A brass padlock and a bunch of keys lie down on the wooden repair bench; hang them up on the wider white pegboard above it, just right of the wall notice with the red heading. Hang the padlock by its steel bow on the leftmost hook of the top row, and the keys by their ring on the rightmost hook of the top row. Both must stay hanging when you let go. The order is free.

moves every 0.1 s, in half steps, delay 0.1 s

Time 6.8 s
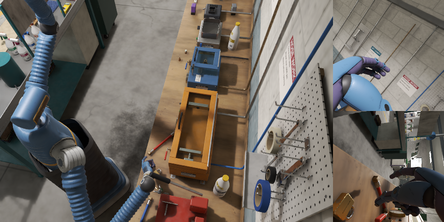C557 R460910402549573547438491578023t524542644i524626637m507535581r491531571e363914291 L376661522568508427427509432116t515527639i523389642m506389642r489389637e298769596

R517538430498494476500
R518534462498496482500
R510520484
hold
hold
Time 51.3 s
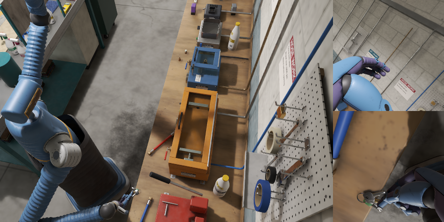C557 R420927371553525581486597479000t516540643i514553642m506535581r491532569e274898318 L375645522568508427427509432116t515527639i523389642m506389642r489388637e293751596

Ri505472485m500500496r500501496
Rm500500496
Rr500501497
Rm500500496r500501497
R501496498
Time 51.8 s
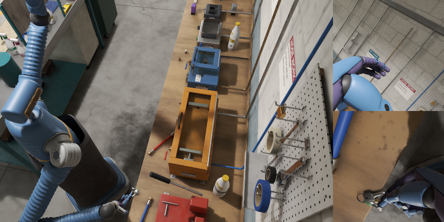C557 R420927371553525581486597479000t516541643i516553642m506535578r491533563e274898318 L375645522568508427427509432116t515527639i523389642m506389642r489388637e293751596

R504486495m501500496r500501497
R508474490
R514464484t503531492m500500496r499501498
R519460477
R520460473
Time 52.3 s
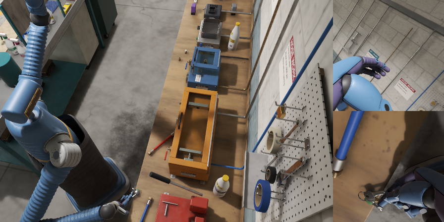C557 R422922369553525581486597479000t517542643i516553642m507535577r491534558e276897315 L375645522568508427427509432116t515527639i523389642m506389642r489388637e293751596

R521464472i504471484m500500496r500501499
R515476482
hold
Rt501530493m500500496
hold
